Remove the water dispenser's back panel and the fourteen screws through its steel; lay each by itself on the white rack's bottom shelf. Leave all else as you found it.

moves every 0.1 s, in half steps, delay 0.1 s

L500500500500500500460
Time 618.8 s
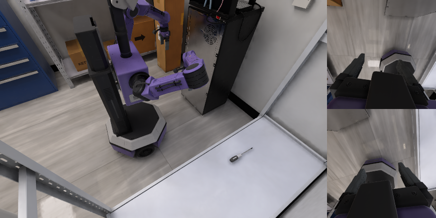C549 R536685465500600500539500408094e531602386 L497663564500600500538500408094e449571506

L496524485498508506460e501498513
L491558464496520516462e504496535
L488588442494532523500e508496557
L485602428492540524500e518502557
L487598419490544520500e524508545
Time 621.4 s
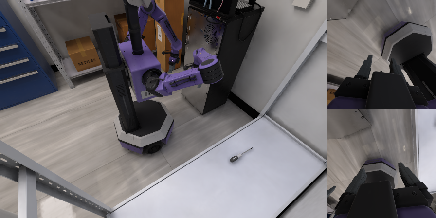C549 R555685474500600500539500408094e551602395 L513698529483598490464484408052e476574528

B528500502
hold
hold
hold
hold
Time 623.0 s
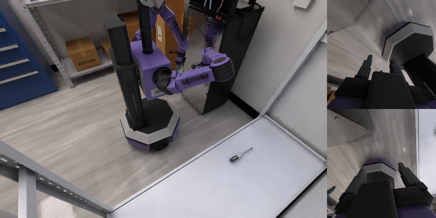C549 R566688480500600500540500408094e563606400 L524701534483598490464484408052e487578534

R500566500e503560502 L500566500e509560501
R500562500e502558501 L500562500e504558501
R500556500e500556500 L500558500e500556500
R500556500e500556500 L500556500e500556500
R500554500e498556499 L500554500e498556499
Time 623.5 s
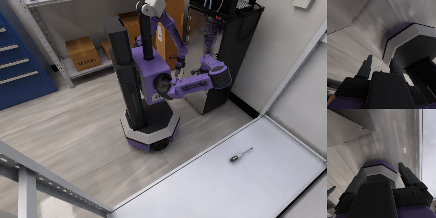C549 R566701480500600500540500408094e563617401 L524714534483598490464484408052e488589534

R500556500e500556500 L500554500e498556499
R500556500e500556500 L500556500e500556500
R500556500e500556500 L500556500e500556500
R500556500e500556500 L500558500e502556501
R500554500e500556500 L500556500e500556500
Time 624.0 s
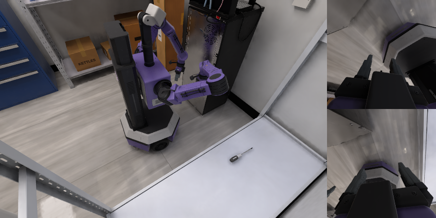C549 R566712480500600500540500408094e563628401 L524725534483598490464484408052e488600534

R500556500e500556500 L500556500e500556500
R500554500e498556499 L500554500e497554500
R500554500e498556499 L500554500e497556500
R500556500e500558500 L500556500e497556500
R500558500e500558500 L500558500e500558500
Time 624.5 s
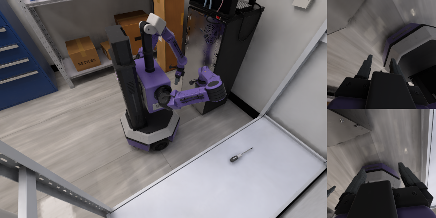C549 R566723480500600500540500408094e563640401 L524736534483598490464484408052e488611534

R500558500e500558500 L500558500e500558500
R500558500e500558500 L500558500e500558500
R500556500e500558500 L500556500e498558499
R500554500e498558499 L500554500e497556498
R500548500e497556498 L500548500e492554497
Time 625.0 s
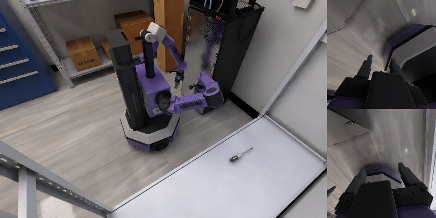C549 R566734480500600500540500408094e563651401 L524748534483598490464484408052e488623534

R500538500e497548498 L499540502e490546497
R500526500e497532498 L500526500e491532499
L500514500
hold
hold
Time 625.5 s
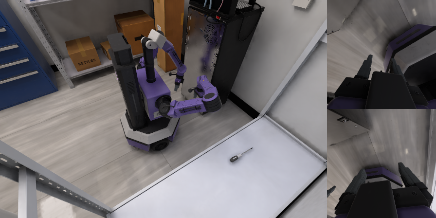C549 R566741480500600500540500408094e562659400 L524755534483598490464484408052e487631533

hold
hold
R502504501
R516512502504504495500
R548528505511512488500
R587548506520524480500e505516489
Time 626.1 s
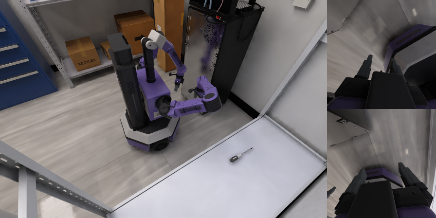C549 R567743480501600501539500408094e562660400 L524755534483598490464484408052e487631534

R626570502528532471500e508522486
R652586494535536466500e509526484
R662596481538536464500e509532477
R651598465541532468500e509536474
R628592456539526474500e506534475
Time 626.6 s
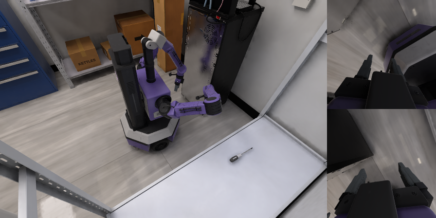C549 R593758479522596518520514403094e564664398 L524755534483598490464484408052e487631534

R595582453534518480500e505530476
R566566456525510486500e502524480
R538544468517506490500e501516486
R520524480
R507510490504502498500
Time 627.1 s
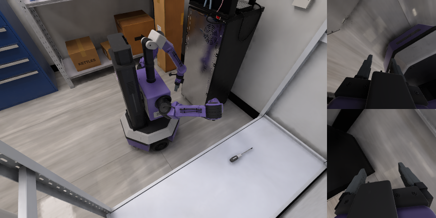C549 R610771472535588533512530406094e565670394 L524755534483598490464484408052e487631534

hold
hold
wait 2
R506498502501498498500
R520488507507498493500
R542474513515496486500e499504492
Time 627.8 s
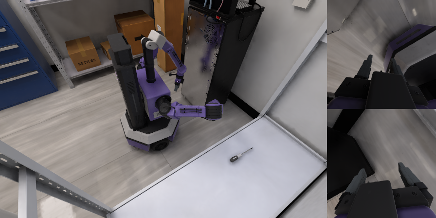C549 R611772471536587534512532406094e565670393 L524755534483598490464484408052e487632534

R565456520524494480500e495498489
R584438524531490473500e495500486
R596422525535486469500e492504480
R599408520539478466500e491508474
R595400509537470465500
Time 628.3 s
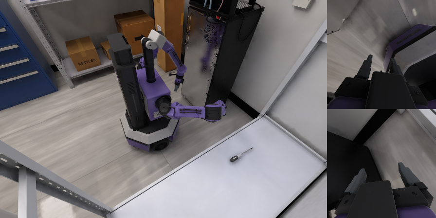C549 R623763475545575549522544413094e564671391 L524755534483598490464484408052e487631534

R581400494532462469500e487512463
R563412471523456475500e484510461
R543434444509452484500e484514461
R524464412494452495500e483518458
R512494378475454504500e482516460
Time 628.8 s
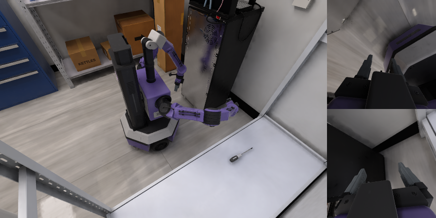C549 R639744472540553575554553434094e562672385 L524755534483598490464484408052e487631534

R503524342458460514500e481512464
R496546307443470521500e483516466
R494558276431482527500e483516468
R490558254423494531500e484514471
R485550243419506533500e486512475
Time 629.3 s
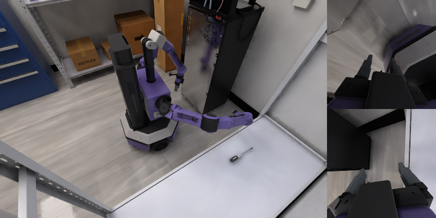C549 R639750438516578561564539434094e558675377 L524755534483598490464484408052e487631534

R481538245421514532500e488510479
R478524260425518529500e486510482
R475510288432520525500e491510486
R476500325443520521500e493508490
R479496369457516516500e495504494
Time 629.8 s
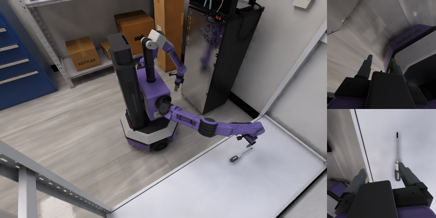C549 R636756391502599515552512415094e555678372 L524755534483598490464484408052e487631534

R486494416471510509500
hold
hold
hold
R500500500
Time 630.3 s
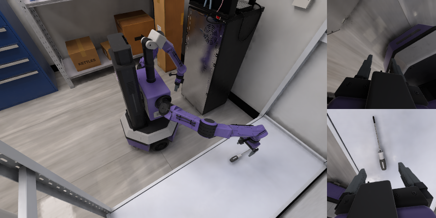C549 R634755377497600499546500411094e554679371 L524755534483598490464484408052e487631534

hold
hold
R500538500500500500460
R500568500500500500460
R500570500500500500462
hold
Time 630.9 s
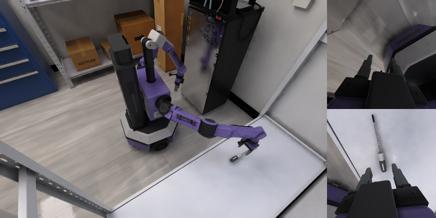C549 R634761377497600499546500411051e555680371 L524755534483598490464484408052e487631534

hold
hold
hold
hold
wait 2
R500536500
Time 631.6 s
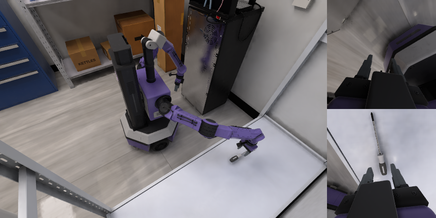C549 R634765377497600499546500411051e556681372 L524755534483598490464484408052e487631534

R502572501
R502592501
R502588501
R500570500
R498558499
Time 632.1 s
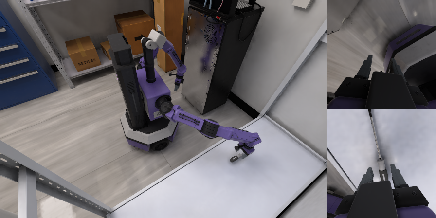C549 R634778377497600499546500411051e560686376 L524755534483598490464484408052e487631534

R500544500
R500534500
R500522500
R500512500
R500504500
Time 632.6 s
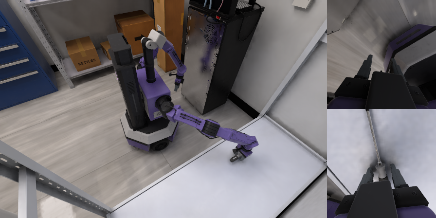C549 R634786377497600499546500411051e562690378 L524755534483598490464484408052e487631534

hold
hold
R500500500500498500460
R500500500500498500460
R500500500500500500460
R500500500500500500490e498504496
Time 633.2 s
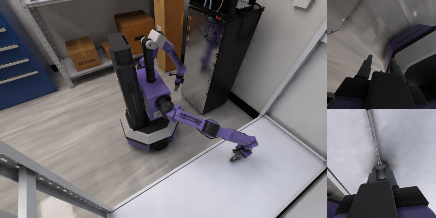C549 R634787377497600499547500412023e562690378 L524755534483598490464484408052e487631534

R500500500500500500490e496506495
R500500500500500500490
hold
hold
R500490500
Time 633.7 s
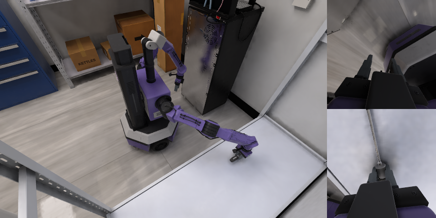C549 R634787377497600499547500412023e562691378 L524755534483598490464484408052e487632533

R500470500
R500440500
R498406503
R489388519500508500500
R471386543499518502500
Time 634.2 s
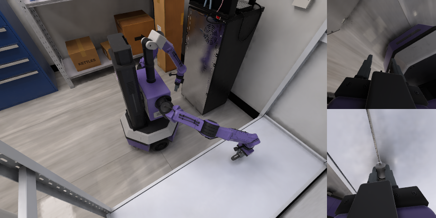C549 R634777377498600499547500411022e560687375 L524755534483598490464484408052e487632534

R453404572499530502500e452450461
R435432596500538500500
R425456614500546500500
R420472622500548500500
R417476625500550500500e480458498
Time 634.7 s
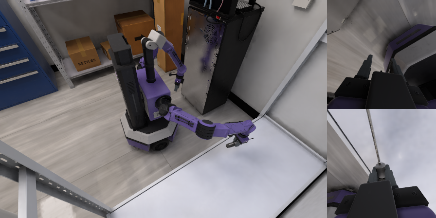C549 R624761393498600499525499403022e551677368 L524755534483598490464484408052e487632534

R416478627501550498500e485454507
R416478627501552498500e493450517
R416478627501552498500e499442532
R416478627502552501500e504438542
R414478626503552500500e507434555
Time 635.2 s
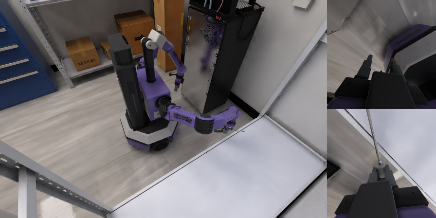C549 R607757418500600499491499400022e548668370 L524755534483598490464484408052e487631534

R414480626503552500500e509432566
R416480627501552498500e510430579
R428484606500542500500e507442572
R453490569500528500500
hold
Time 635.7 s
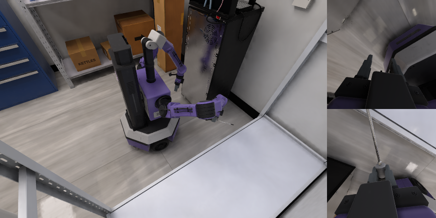C549 R592753441500600499459499409022e550654383 L524755534483598490464484408052e487631533

R491498513
hold
hold
hold
B498500503
B490500512
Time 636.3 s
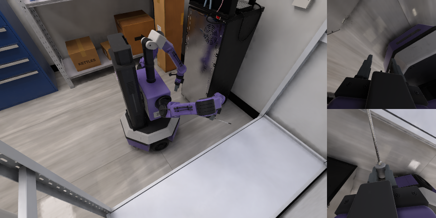C549 R590753443500600500455500410022e550652386 L524755534483598490464484408052e487632534

B478500525
R499498502 L497498500 B467499537
R499498502 B457498549
B448497559
R499498502 B441497566
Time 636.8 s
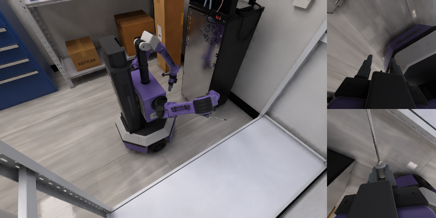C549 R580753452500600500465500406022e547652390 L504755534484598488474484405052e468631530

R499498502 L499500502 B437496571
R499498502500498500500 L499500502 B434496575
B432495576
B433495575
B436496572
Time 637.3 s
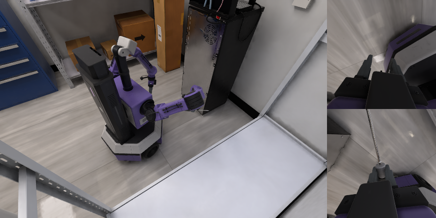C549 R551753466500600500492500400022e535652398 L456755526488598484500484401052e422631512

B442496564
B449497558
B457498548
B467498535
R501500498 L503500500 B478499524
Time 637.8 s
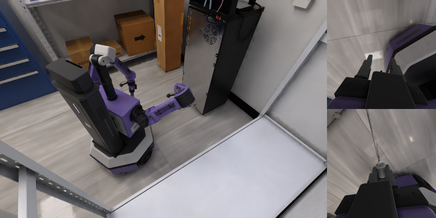C549 R523753472500600500515500401022e524652402 L417755509492598482523484404052e387631487

B490499510
R502502497502502501500 B498499498
B501499489
B501499480
R500498500500500500500 B500499470
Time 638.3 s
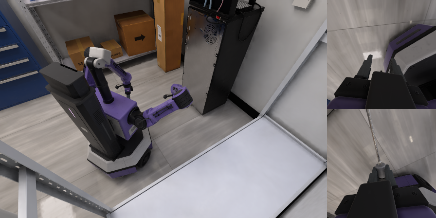C549 R519753470500600500517500402022e521652400 L412755504493598482526484405052e383631482

R501498498 L501500498 B500499460
B500499451
L503500500 B500499443
B500499437
B500499430
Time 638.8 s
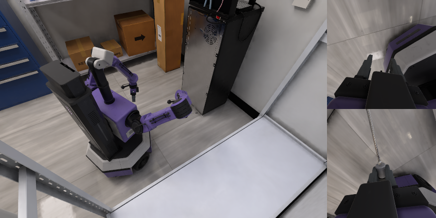C549 R527753451500600500502500400022e518652381 L426755501490598483510484402052e394632484

R501500498 B500499425
B500499421
B499499419
B499499418
B499499418
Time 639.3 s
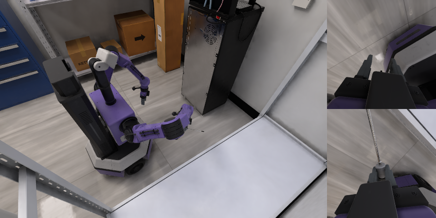C549 R532753415500600500474500403022e504652350 L450755491485598487483484403052e414632483

B500499418
B500499421
B499499425
B499499430
B499499434
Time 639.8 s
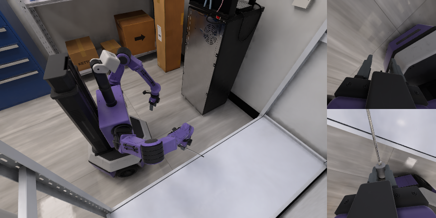C549 R527753377500600500447500415022e482652323 L471755473482598491455484412052e434632477

B499499441
B499499450
B499499458
R500498503 B499499467
B499499477
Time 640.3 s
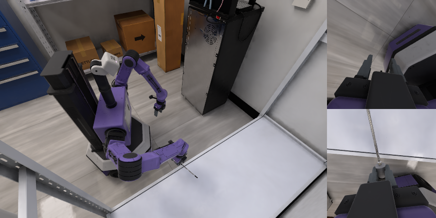C549 R517753351500600500431500428022e461652308 L481755458481598495438484423052e446632469

L499500502 B500499487
R502500501
R502500501
hold
hold
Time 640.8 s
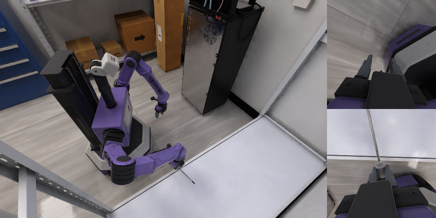C549 R514753346500600500427500431022e457652306 L483755454481598496435484426052e448632467

hold
R499490522500506500500 L494498474486496505507 B500500500
R498480543500512500500 L490496446472492512500
R497472562500518500500 L488492425461490516500
R498470568500520500500e514470545 L487488419457488518500
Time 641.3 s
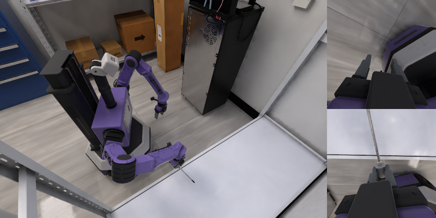C549 R514752349500600500426500433022e457650308 L482755451479597491436479426059e450632470

R497468569500522500500e514472545 L491480420456486517500
R497468569500522500500 L495476425454486519500
R497468569500522500500 L500468428454484519500
R497468569500520500500 L503464434454484519500
R499468570502520501500 L510460441456482517500
